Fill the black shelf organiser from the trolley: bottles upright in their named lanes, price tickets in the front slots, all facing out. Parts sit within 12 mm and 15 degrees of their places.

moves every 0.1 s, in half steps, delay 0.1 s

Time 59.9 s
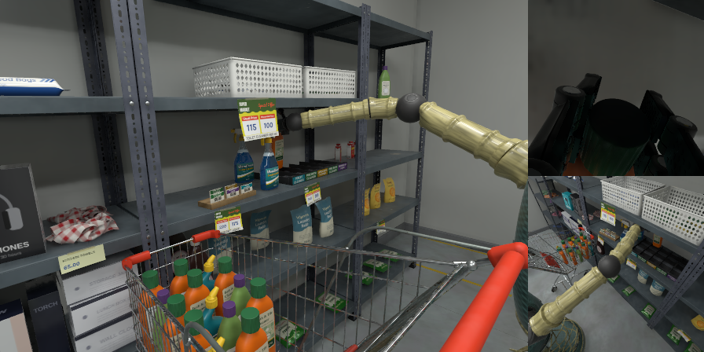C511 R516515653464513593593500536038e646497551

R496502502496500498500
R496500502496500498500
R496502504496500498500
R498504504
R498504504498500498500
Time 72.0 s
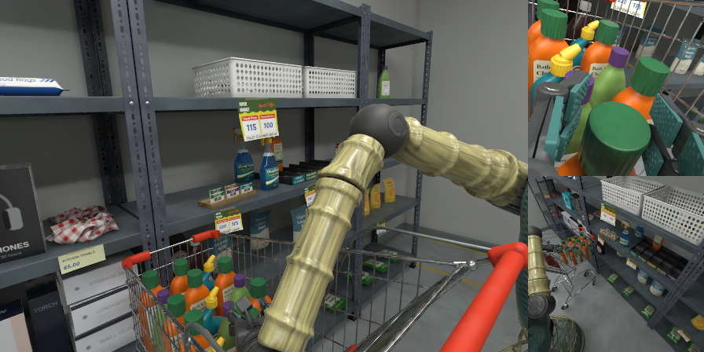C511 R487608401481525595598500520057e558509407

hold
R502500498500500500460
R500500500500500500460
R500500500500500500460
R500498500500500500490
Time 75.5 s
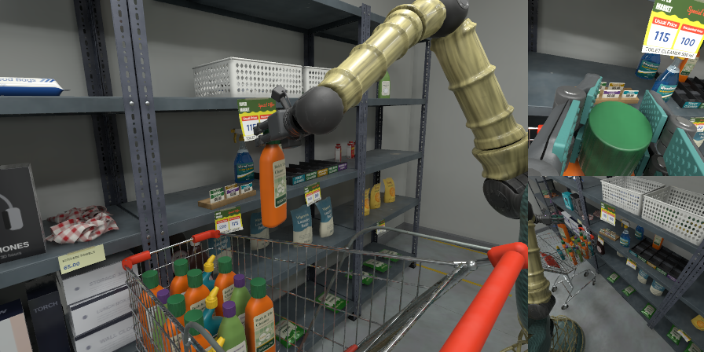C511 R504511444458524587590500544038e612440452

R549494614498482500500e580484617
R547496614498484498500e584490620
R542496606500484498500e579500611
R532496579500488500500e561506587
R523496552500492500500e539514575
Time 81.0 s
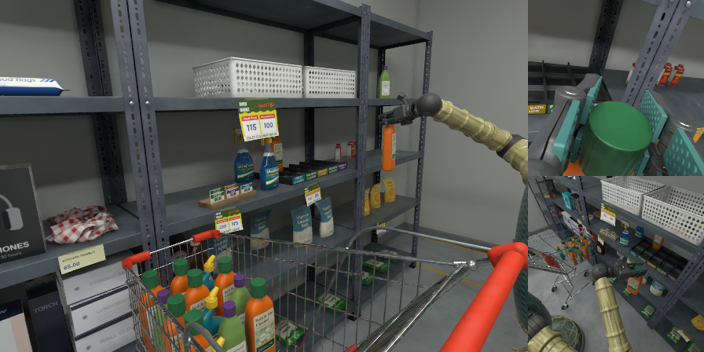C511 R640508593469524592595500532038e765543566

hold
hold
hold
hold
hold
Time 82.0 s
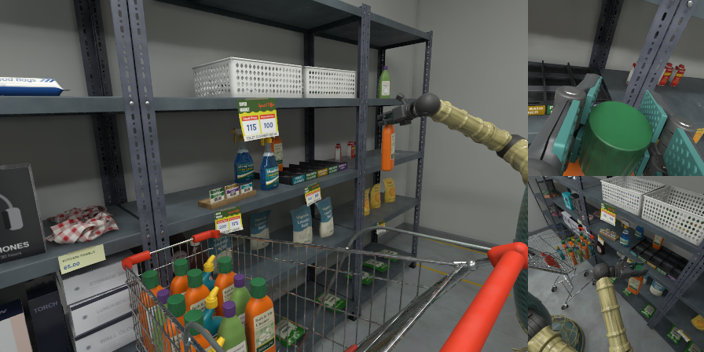C511 R639509596469524592595500532038e765543567

R436494570502500500500
R424496584506504501500
R420496586512508503500
R416498584518510504500
R414500583521512506500
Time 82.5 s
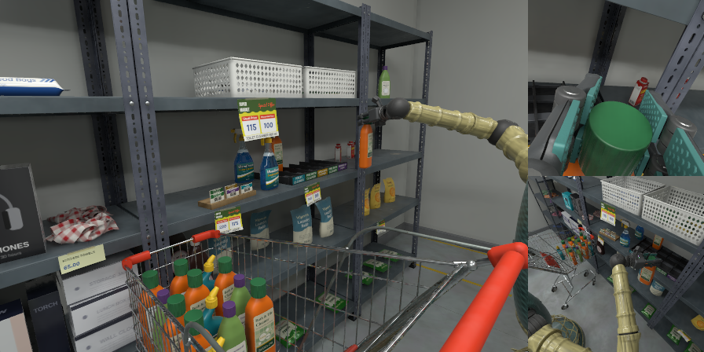C511 R620509618473518594596500528038e754527569

R413498581520512504500
R414498583518510502500
R415496581
R419496576504500502500
R430494565
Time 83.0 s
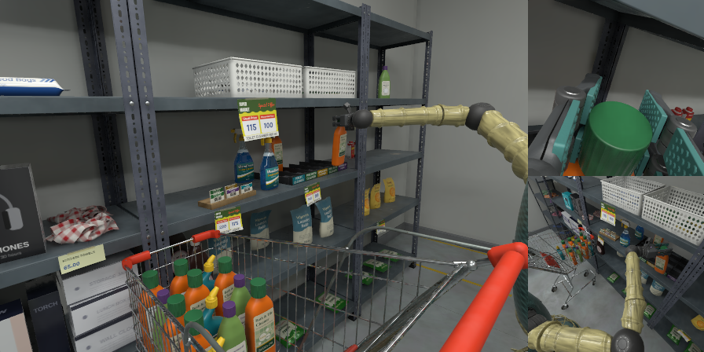C511 R596509642481504598598500519038e728509570

R439494556
R445494552
R447492549
R445492552
R441492554
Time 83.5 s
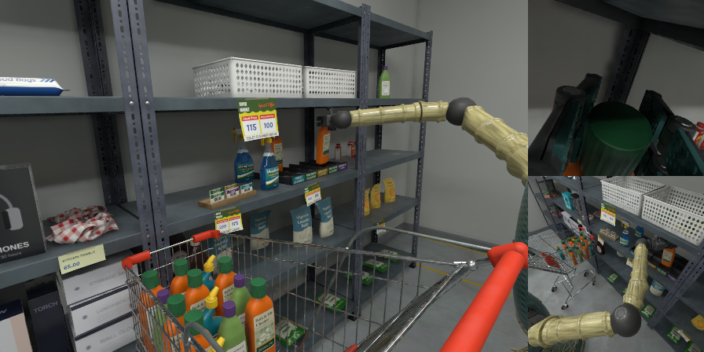C511 R579509658481504598598500519038e708503569

R441494554e421504498
R445494550
R447494549502500500500
R447492549
R445492550
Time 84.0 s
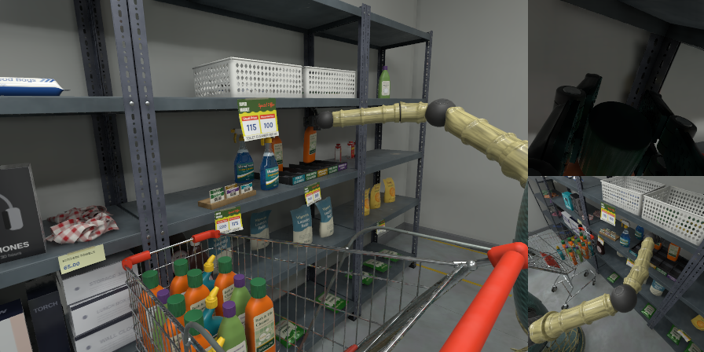C511 R563510674481504598598500519038e686503568

R445492550
R456492540
R470492527
R487490511
hold
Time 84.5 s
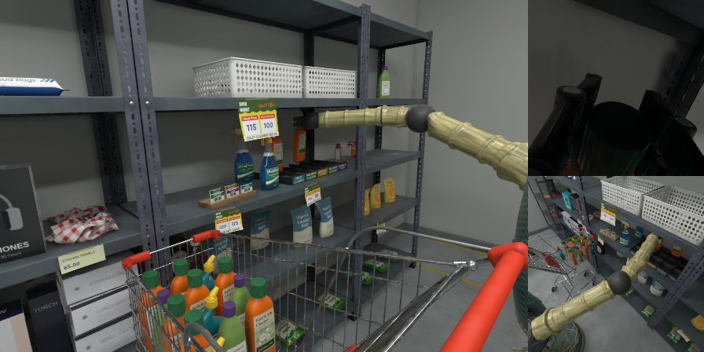C511 R551510686481504598598500519038e664508564

hold
hold
hold
hold
R504492498
R506492499
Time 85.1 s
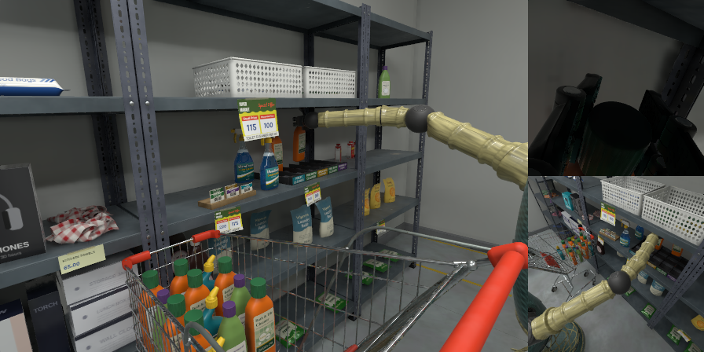C511 R551509686481504598598500519038e663509563

R504492500
hold
hold
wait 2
R500498500
R498500502498500500500
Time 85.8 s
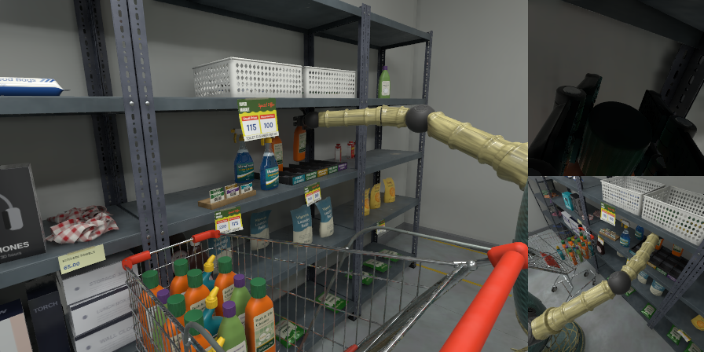C511 R551509687481504598598500519038e663509564

R498502504
R498502504496500498500e494512503
R498502504e492512503
R499502506498500500500
R498502504498500500500
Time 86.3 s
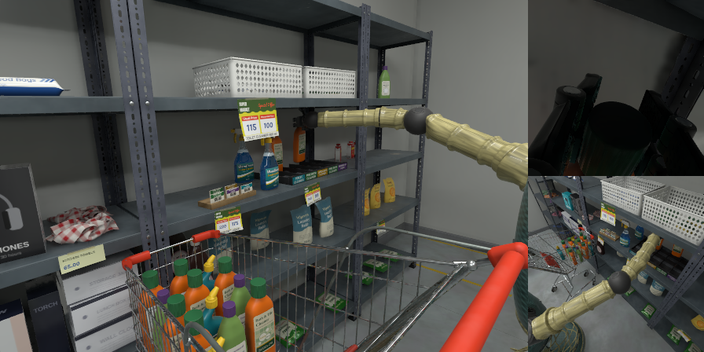C511 R551511689481507598598500519038e661511564

R498502502496500498500
R498500504496500498500
R498500504496500500500
R498502504496500500500
R500502504496500498500
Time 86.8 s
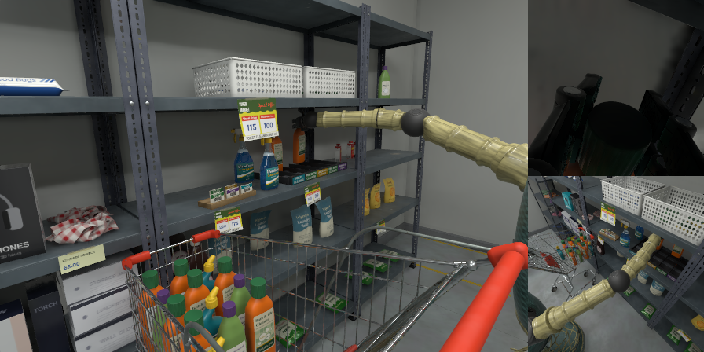C511 R550513691481511598598500519038e658513563

R500502504
R498500504496500500500
R496502504
R498502502496500498500
R498502502
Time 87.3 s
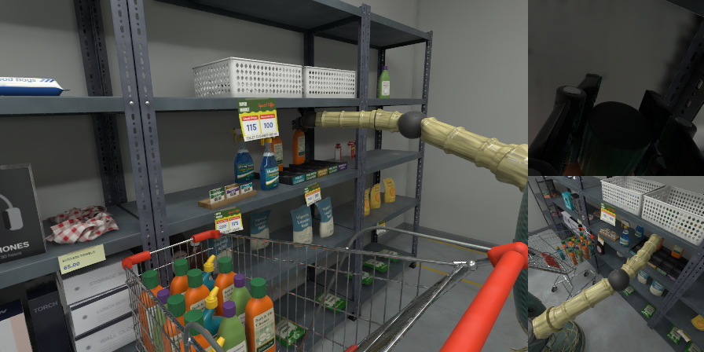C511 R550515694481515597598500519038e655515563

R500500504496500500500
R498502504496500500500
R498504504496500498500
R498504504
R500500504496500498500
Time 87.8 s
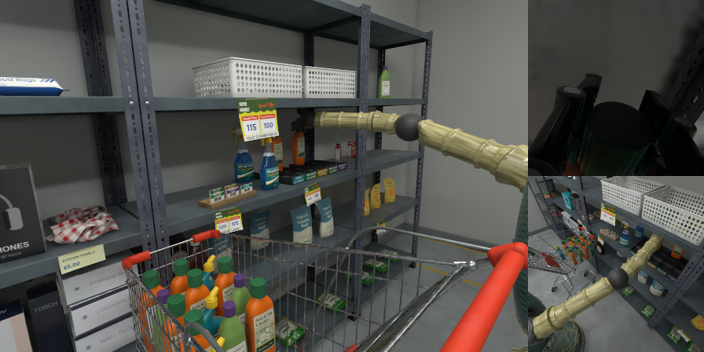C511 R549518696481519596598500519038e651517562

R498500502
R498502500498500500500
R500506500498500500500
R502506502498500498500
R500504502498500498500
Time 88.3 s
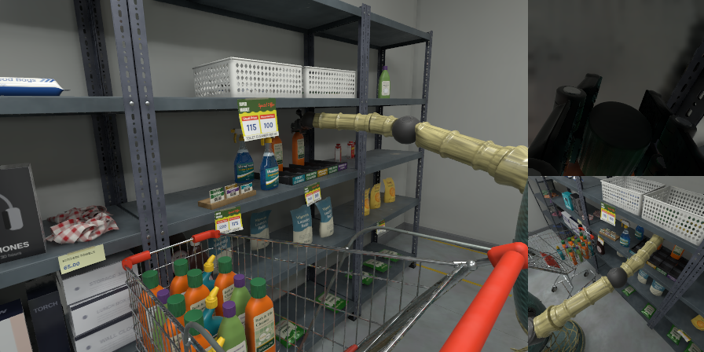C511 R549520697481522596598500519038e648520561

R498504500496500500500
R500502498
hold
hold
hold
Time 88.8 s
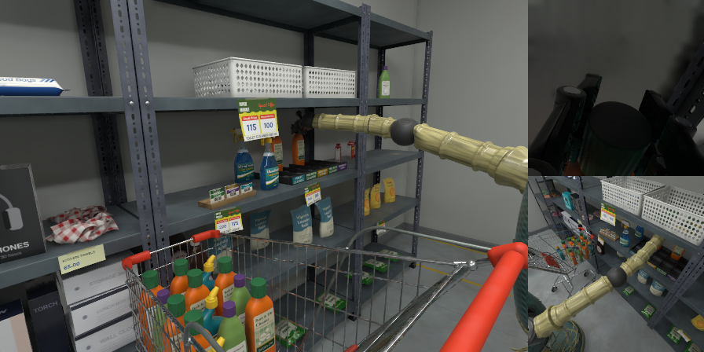C511 R549522698481523595598500519038e646521560

R500496496
hold
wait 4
R500498498500500500519
hold
hold
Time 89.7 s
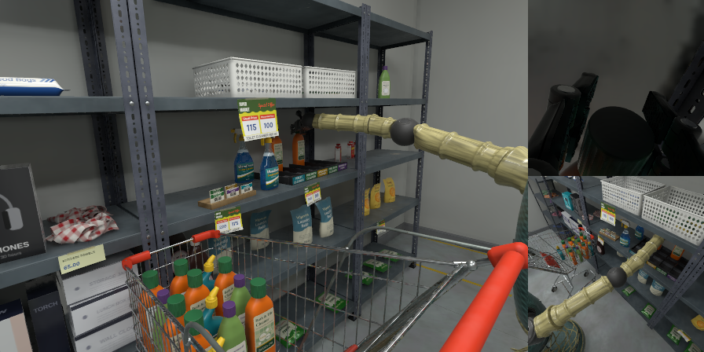C511 R549522698481524595598500519054e646521560

hold
R501498490
R503498474504500500500
R512494455508500501500
R522494436508500501500
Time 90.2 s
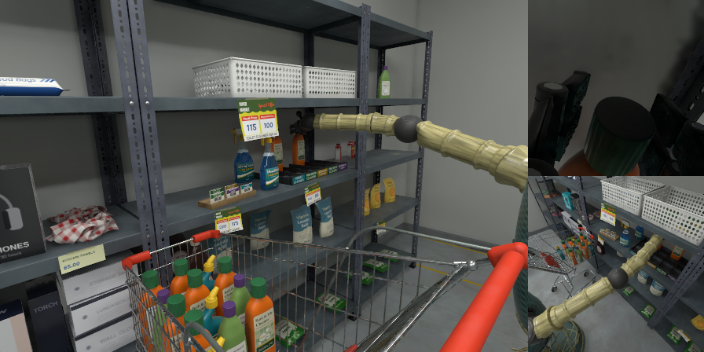C511 R549522695481522596598500519057e650518562

R531496427510500501500
R553496423510500501500e615462525
R573498421508500501500e627472526
R587498419504500502500e630478520
R588498415e626486514
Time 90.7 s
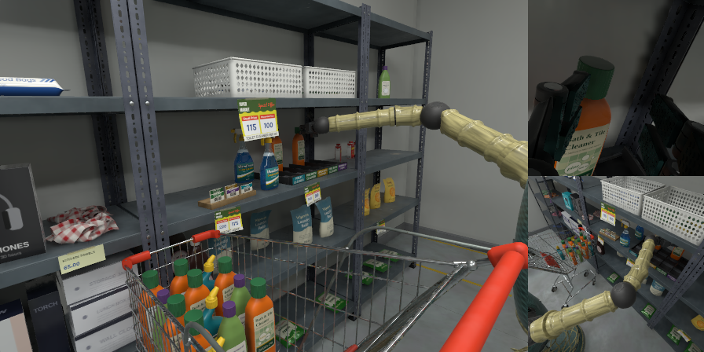C511 R563521674481513597598500519057e680506568

R588498411e622496510
R588496409e615504507
R590498411e611512503
R588498413e605520502
R588498413e600530500
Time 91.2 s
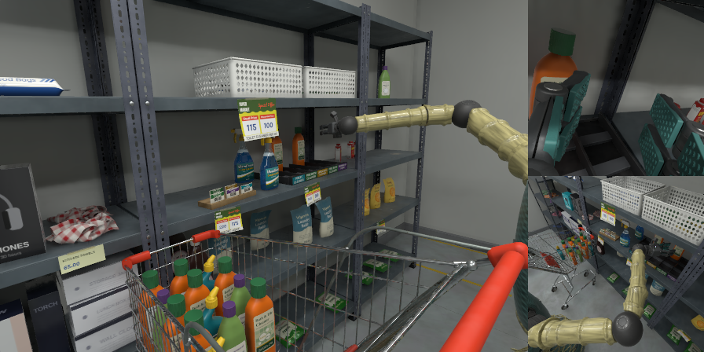C511 R585521651480512597598500520057e714506571

R588496413498504500500e590534499
R590494411496516498500
R590486411492528499500
R588482411488538499500
R588480409486542497500
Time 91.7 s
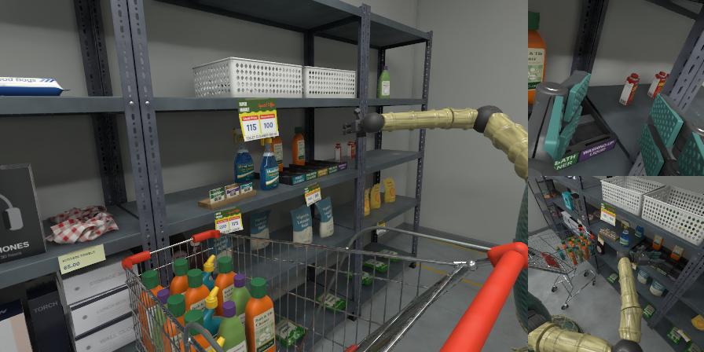C511 R613519625493516598600501507057e736512570

R588484409490536499500e513490493
R584490416492526499500e526506496
R566496435494516499500e526510497
R546496451
R534498459500506500500e521496492
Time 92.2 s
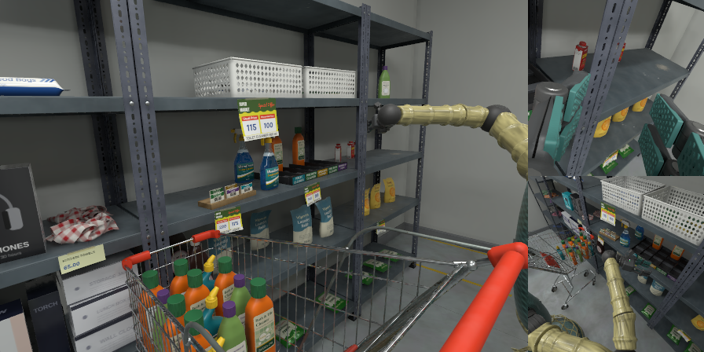C511 R634516603515524596599500484057e742512568

R534498461e524470480
R533496465498504500500e526456473
R529496469498504500500e522460476
R516498480e513474485
R505500493
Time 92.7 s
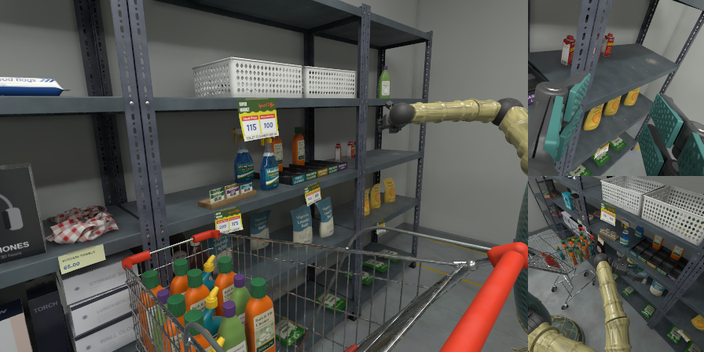C511 R642516594518524596598500482057e750506563

hold
hold
hold
hold
R498500500
R498502500
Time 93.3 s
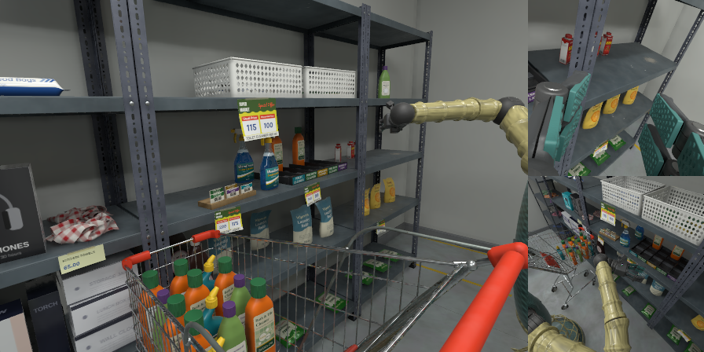C511 R643516594518524595598500481057e750505563

hold
hold
hold
B500500503
B500500512
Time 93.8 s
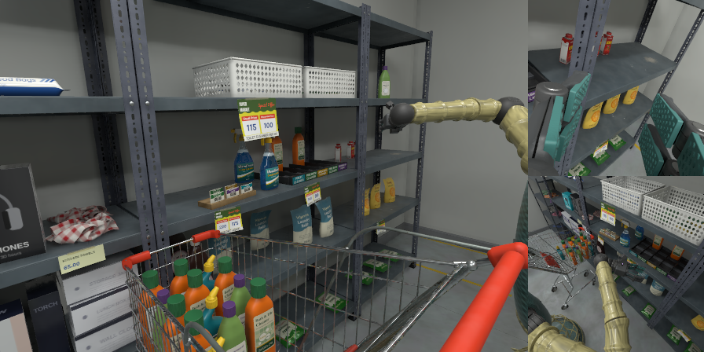C511 R643517594518524595598500481057e750505563

R498500498 B500500526
R494500497 B500500540
B500500551
R496498496 B500500560
R498498498 B500500567
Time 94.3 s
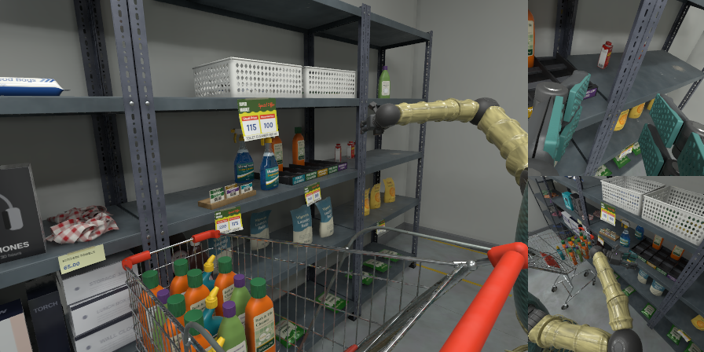C511 R615517585505524597600500495057e729504568

B500500571
B500500571
B500500568
B500500562
B500500553
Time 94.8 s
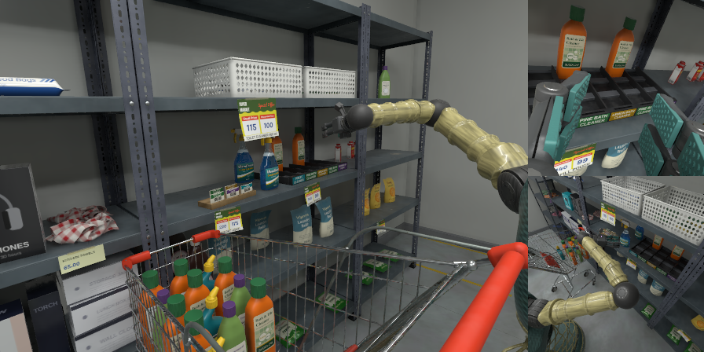C511 R567517557479524595598500521057e682504571

B500500543
B500500530
R504500500 B500500515
R506500503
R504498504
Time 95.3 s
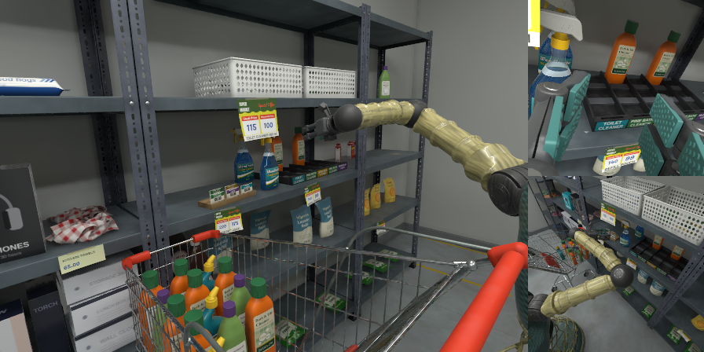C511 R549517541468524592594500533057e657504567

hold
hold
hold
hold
hold
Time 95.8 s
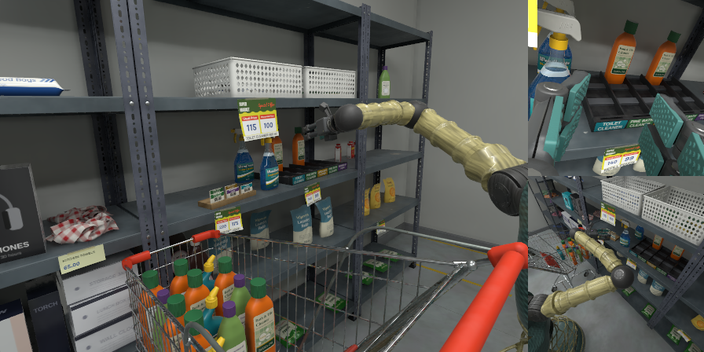C511 R549517541468524592594500533057e658504568

hold
R494502484498500500500
R487508465
R472516436496500500500
R461520411492498501500
R454524398490498501500
